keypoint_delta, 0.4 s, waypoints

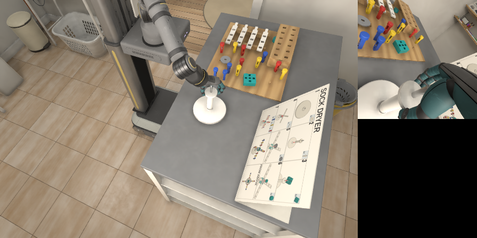R 79 725 533, 0 100 -1, 98 1 22, 48, tips 13 8 105, 18 70 105, 3 68 106. Base. Camera 1717, -6 87 49, 100 7 0

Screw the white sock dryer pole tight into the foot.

R500500500517501504482501498t501517498i500489499m501494499 B500500500
